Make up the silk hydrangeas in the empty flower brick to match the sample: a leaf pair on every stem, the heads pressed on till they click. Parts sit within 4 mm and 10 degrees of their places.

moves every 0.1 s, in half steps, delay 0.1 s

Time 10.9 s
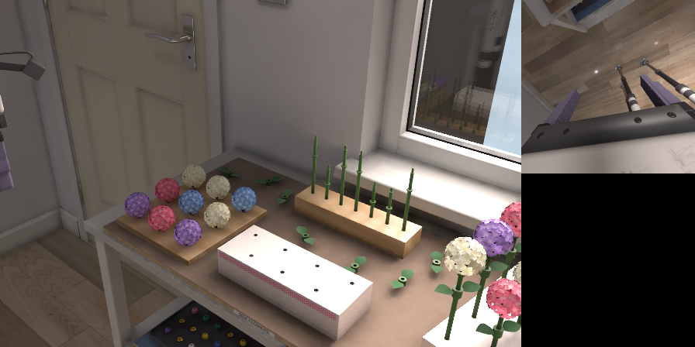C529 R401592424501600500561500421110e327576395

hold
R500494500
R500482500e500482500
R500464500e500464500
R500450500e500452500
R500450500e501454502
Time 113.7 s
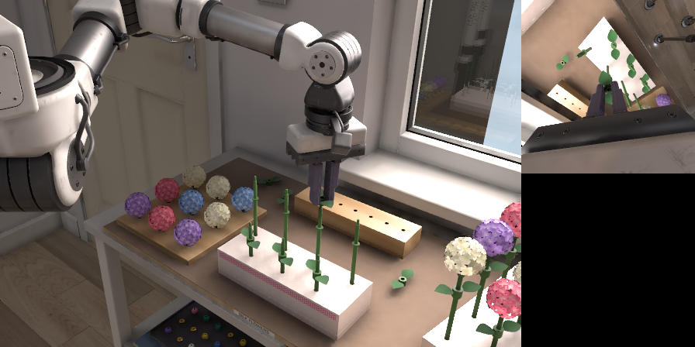C529 R523612437500600500406500466013e442542473

hold
hold
R500500500
hold
R500504500
R500520500
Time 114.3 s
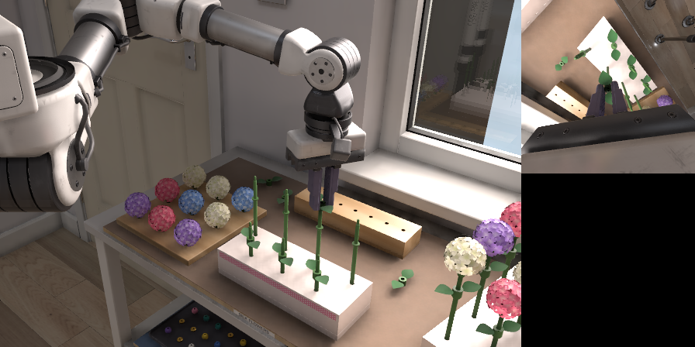C529 R523614437500600500406500466013e442543473

R500538500
R500546500
R500544500500500500511
R500526500
R500510500
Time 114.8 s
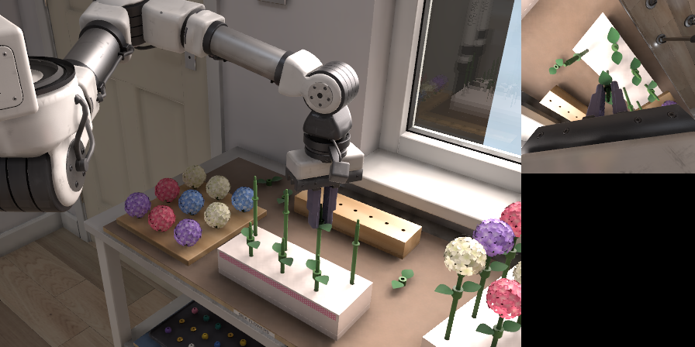C529 R523623437499600500406499466020e443547474

hold
hold
R500498500
hold
hold
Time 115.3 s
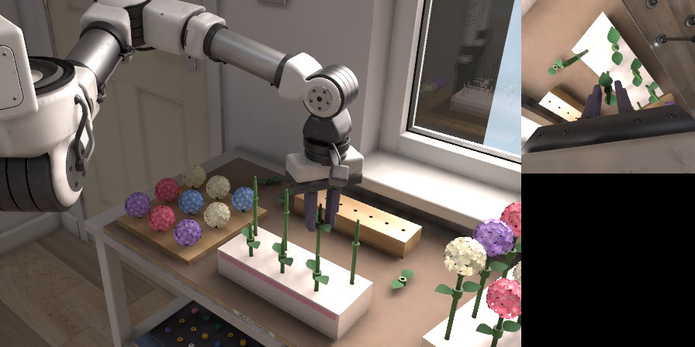C529 R523624436499600500406499466024e443547474

hold
R500480500
R500456500
R504428501501504498500
R513420502500510500503
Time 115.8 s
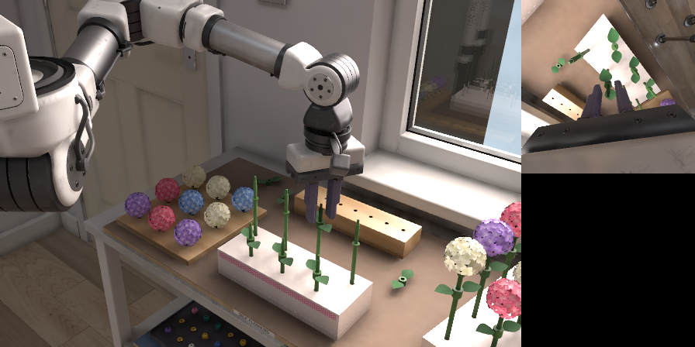C529 R523613437500600500405500467024e442543473

R541454505500530500500
R567506507499550502500
R581548508499562502500e576554502
R581564508500562500500
R580568507501562498500
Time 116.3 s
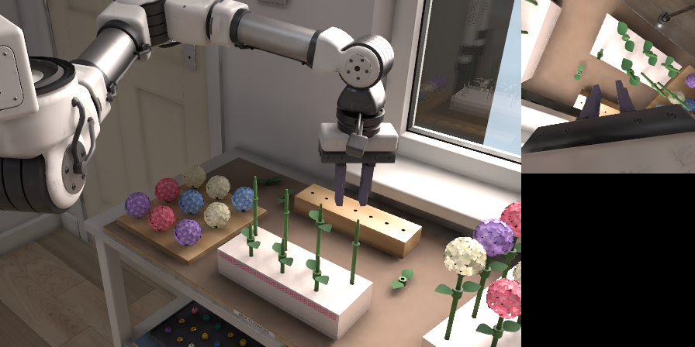C529 R541618439499600500401499513027e456549472

R578570508501562498500
R580572510500562500500
R578572509500560500500
R568576506501552498500
R552580507501540498500
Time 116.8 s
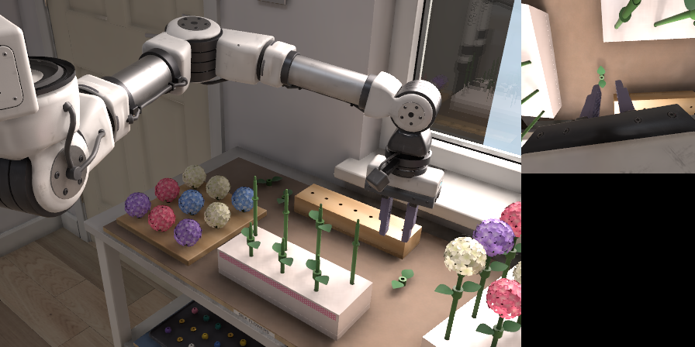C529 R558635440499600500417499556027e474562467

R531572505501524498500
R513554502500512497500
R503528500
R502510501500500500500
hold
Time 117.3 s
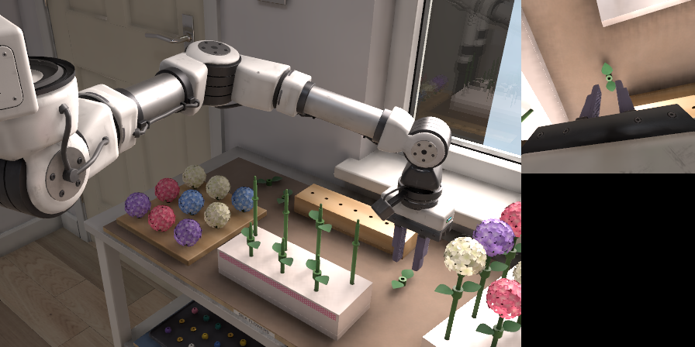C529 R563646441500600500424500565027e478569466

hold
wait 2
R498512499
R497526500500498500500
R497538500
R499538502
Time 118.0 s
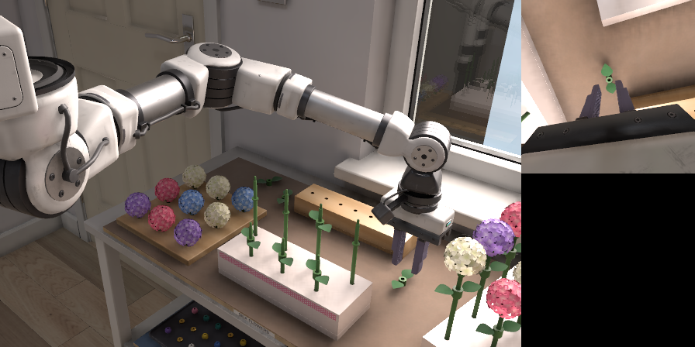C529 R562651441500600500424500565027e478571465

R500534500
R500528500
R500518500
hold
hold
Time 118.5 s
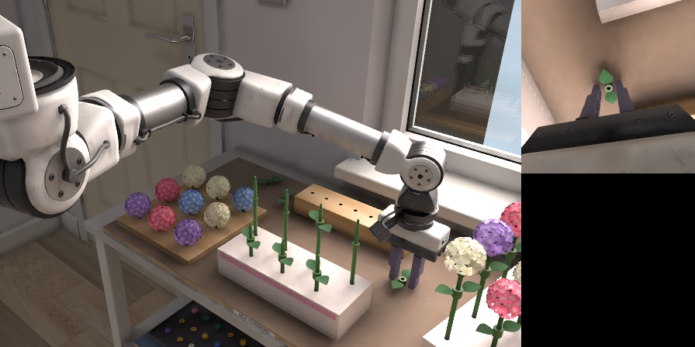C529 R562657441499600500424500565027e479575465

R498498499500500500482
hold
hold
hold
hold
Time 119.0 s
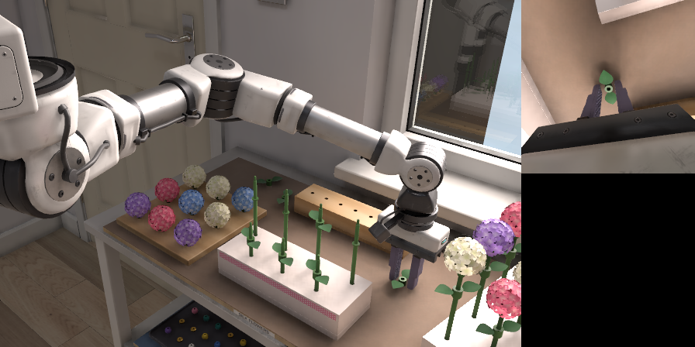C529 R562657441500600500424500565013e479574465

hold
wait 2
R500482500500498500500
R498460499500496500500
R494444498501492498500
R489438494500488500500
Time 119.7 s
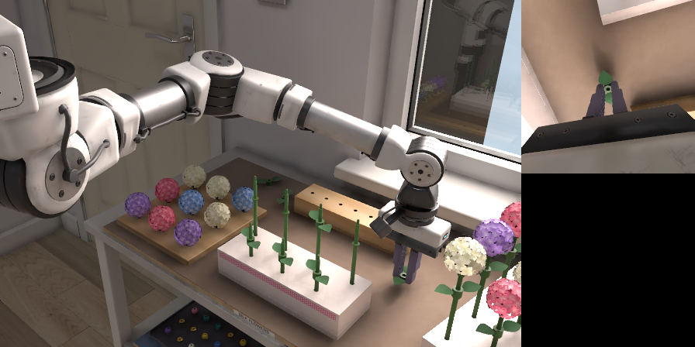C529 R562651441500600500422500563013e478571466

R480428487500476500500
R467418481500464500500
R459410475500452500500
R453410473499446502500
R453412473499444502500e463450510
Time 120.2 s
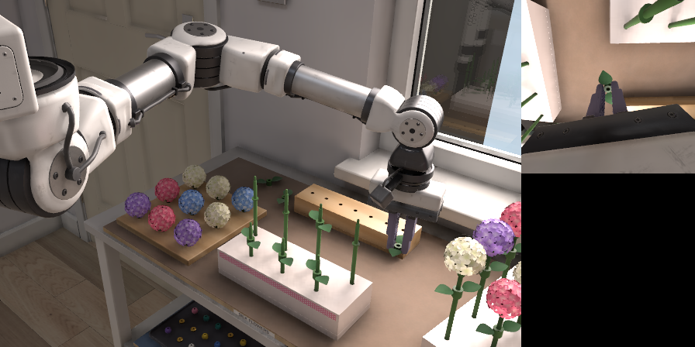C529 R554631436500600500407500537013e470557469

R453412470500446500500
R453410470500446500500
R453412470500444500500
R451424471499442502500
R453442473499444502500
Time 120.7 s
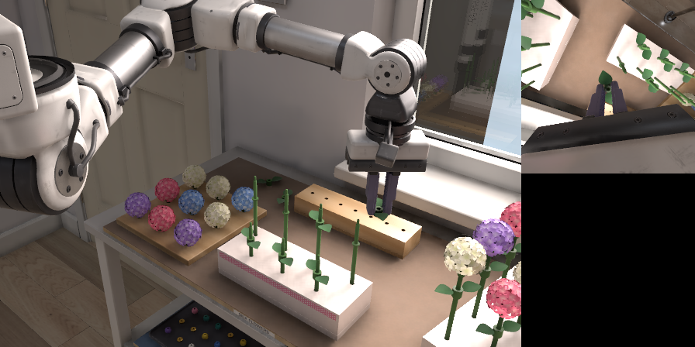C529 R541606428500600500401500484013e461543469

R467482481499462502500
R486518489500482500500
R497526498
R500512500500498500500
hold
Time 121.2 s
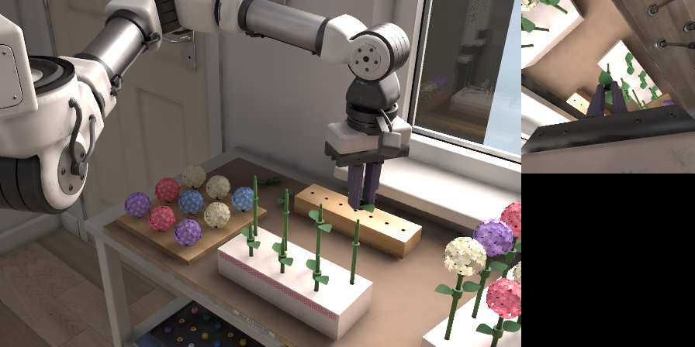C529 R536607425500600500406500466013e458540469

hold
hold
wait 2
R500514497
R500528497
R500530497
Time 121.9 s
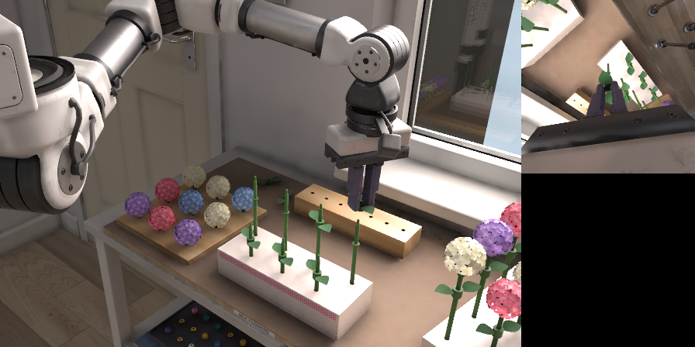C529 R536608425500600500406500466013e459541469

R500524500
R500518500
R500514500
hold
hold
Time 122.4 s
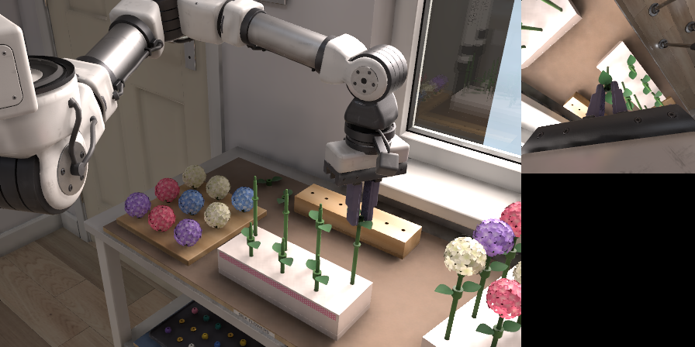C529 R536614425500600500406500466013e459543470

hold
hold
R500520500
R500540500
R500550500
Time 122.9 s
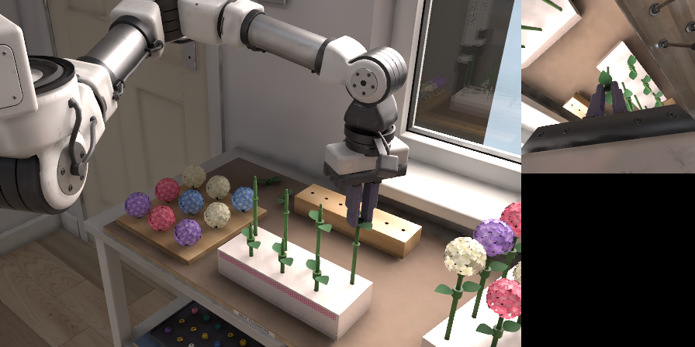C529 R536616425500600500406500466013e460545470

R500544500498500499511
R498526499
hold
hold
hold
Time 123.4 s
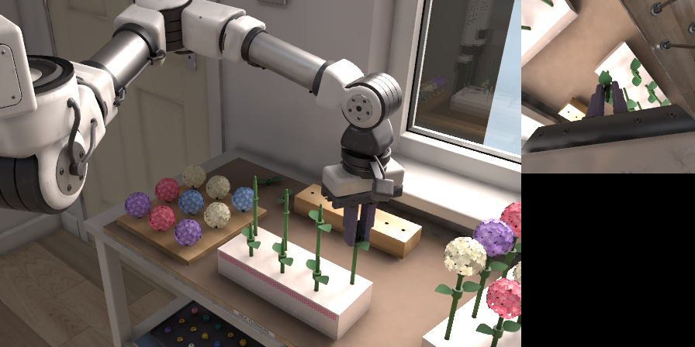C529 R536623425500600500406500466024e460548471

hold
hold
hold
hold
hold
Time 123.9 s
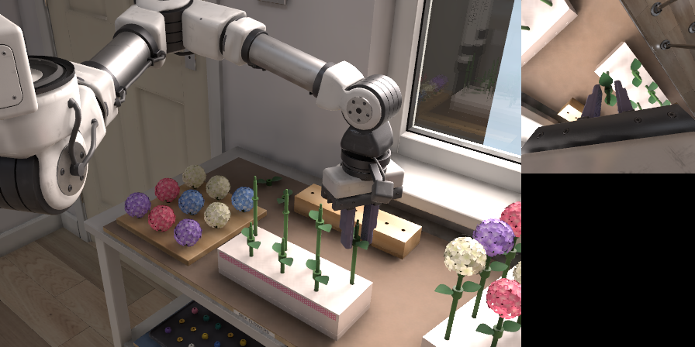C529 R536623425500600500406500466024e460548471

hold
hold
R500496500
R500478500e498496499
R500454503502502501503e494484498
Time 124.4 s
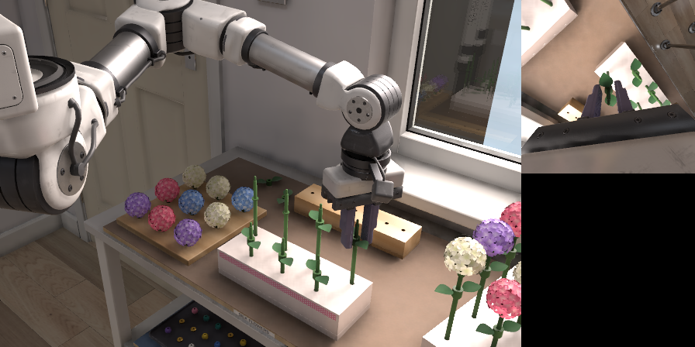C529 R536623425500600500406500466024e460548471

R498430513502504501500
R494418528500508500500
R483446560500516500500
R476486586500524500500
R472520601499528502500
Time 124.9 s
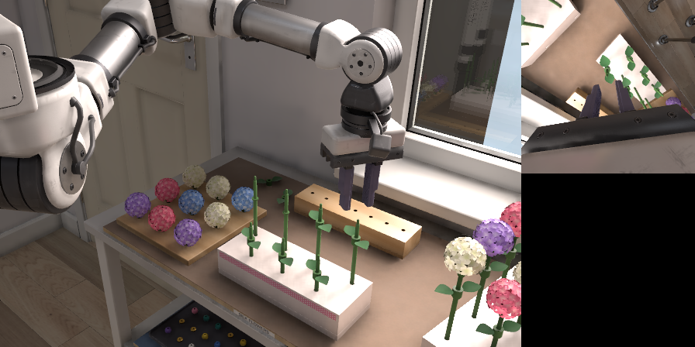C529 R533608436500600500403500477027e451543472

R470536600499528502500
R470544597500528500500
R473546597500528500500e452542514
R473548597500528500500
R473548597502528501500
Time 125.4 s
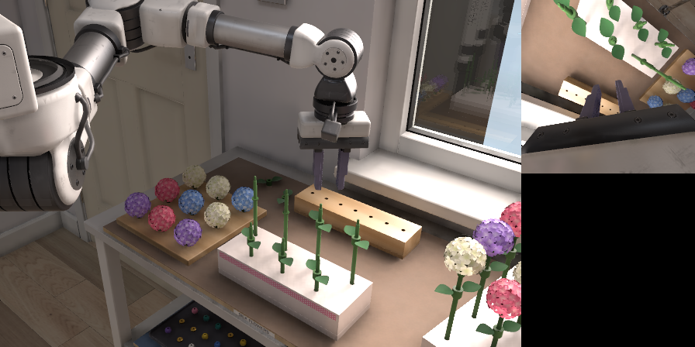C529 R526619462500600499400500502027e437553476

R473546597502528501500
R473544597500528500500
R473546597500528500500
R473546597501528498500
R473544597501528498500
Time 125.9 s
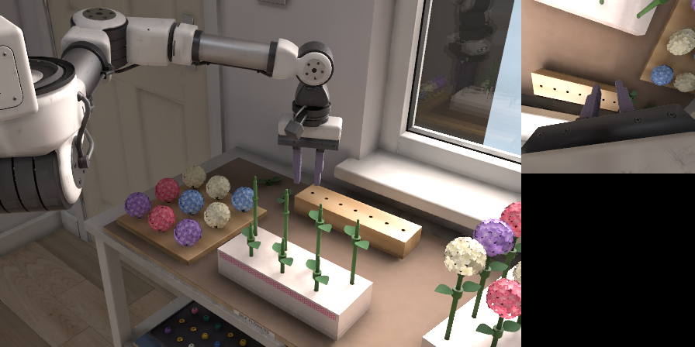C529 R519631487500600499404500526027e430561477

R473544597500528500500
R474546595502528501500
R476548586502526501500
R482548561500518500500
R491542533501510498500
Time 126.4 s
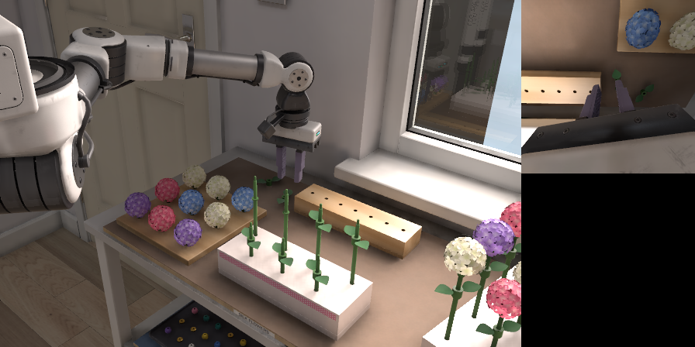C529 R512643509500600499412500547027e429569478

R497526510
hold
R500500500
hold
hold
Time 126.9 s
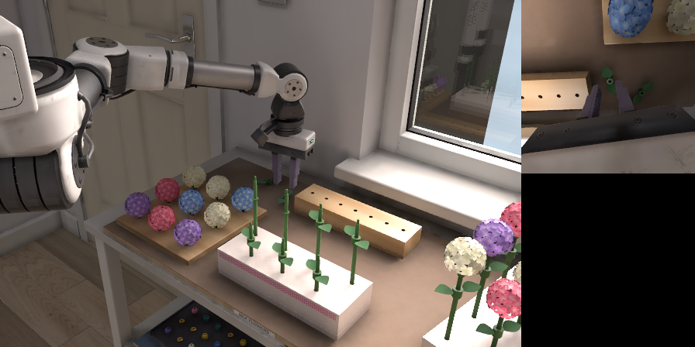C529 R512646511500600500412500548027e429570478

R502512504500494500500
R502524507500490500500
R502536507500490500500
R501540506500492500500
R500538503500494500500
R499530502
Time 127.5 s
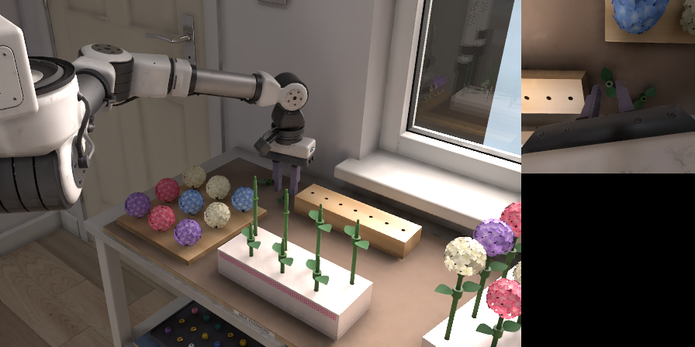C529 R512654512500600500409500542027e431575478

R500516500
R500506500
hold
R500500500500500500482
hold
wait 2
